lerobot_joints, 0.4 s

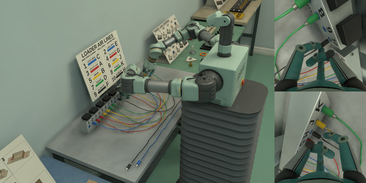R joints 92 41 -113 89 -125 64 39, 622 -272 54, 36 -1 -93, -93 0 -36, 28, tips 0 29 102, 16 9 146, -17 10 146. L joints 87 14 -104 81 -135 79 52, 619 41 53, 36 0 -93, 93 0 36, 13, tips 0 -28 103, 8 -1 142, -8 -1 142. Torso joints 396. Base. Camera -312 1406 1160, 43 -72 -54, -87 -49 -5
{"right_j1.pos": 92.0, "right_j2.pos": 41.3, "right_j3.pos": -113.2, "right_j4.pos": 88.7, "right_j5.pos": -124.5, "right_j6.pos": 64.5, "right_j7.pos": 38.7, "right_grip.pos": 20, "right_thumb_x.pos": 0.0, "right_thumb_y.pos": 28.7, "right_thumb_z.pos": 102.1, "right_index_x.pos": 16.3, "right_index_y.pos": 9.3, "right_index_z.pos": 146.2, "right_middle_x.pos": -16.6, "right_middle_y.pos": 9.7, "right_middle_z.pos": 146.4, "left_j1.pos": 86.6, "left_j2.pos": 14.3, "left_j3.pos": -104.5, "left_j4.pos": 81.4, "left_j5.pos": -134.9, "left_j6.pos": 79.5, "left_j7.pos": 52.3, "left_grip.pos": 9, "left_thumb_x.pos": 0.0, "left_thumb_y.pos": -28.2, "left_thumb_z.pos": 102.7, "left_index_x.pos": 7.9, "left_index_y.pos": -1.0, "left_index_z.pos": 141.8, "left_middle_x.pos": -8.0, "left_middle_y.pos": -0.7, "left_middle_z.pos": 141.8, "t1.pos": 396.1, "forward.pos": 0.0, "left.pos": 0.0, "turn_left.pos": 0.0}

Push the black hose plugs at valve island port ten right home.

{"right_j1.pos": 92.0, "right_j2.pos": 41.2, "right_j3.pos": -113.2, "right_j4.pos": 88.6, "right_j5.pos": -124.5, "right_j6.pos": 64.4, "right_j7.pos": 38.6, "right_grip.pos": 19, "right_thumb_x.pos": 0.0, "right_thumb_y.pos": 28.6, "right_thumb_z.pos": 101.9, "right_index_x.pos": 11.8, "right_index_y.pos": 6.9, "right_index_z.pos": 146.2, "right_middle_x.pos": -12.6, "right_middle_y.pos": 7.3, "right_middle_z.pos": 146.3, "left_j1.pos": 86.6, "left_j2.pos": 14.2, "left_j3.pos": -104.4, "left_j4.pos": 81.1, "left_j5.pos": -135.0, "left_j6.pos": 79.3, "left_j7.pos": 52.1, "left_grip.pos": 12, "left_thumb_x.pos": 0.0, "left_thumb_y.pos": -28.2, "left_thumb_z.pos": 101.2, "left_index_x.pos": -10.0, "left_index_y.pos": 3.8, "left_index_z.pos": 129.7, "left_middle_x.pos": 9.9, "left_middle_y.pos": 3.7, "left_middle_z.pos": 129.4, "t1.pos": 396.1, "forward.pos": 0.0, "left.pos": 0.0, "turn_left.pos": 0.0}
